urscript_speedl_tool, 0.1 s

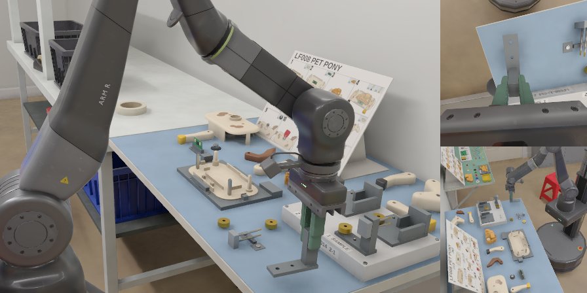R 173 457 764, 0 100 0, -36 0 93, 16. Base. Camera 545, 1 36 93, 100 -3 0

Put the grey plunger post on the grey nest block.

speedl(in_tool([-0.073, 0.096, -0.050, 0.00, 0.01, 0.99]), a=5)
rq_move(238)
set_base([0.000, 0.000, 0.00])
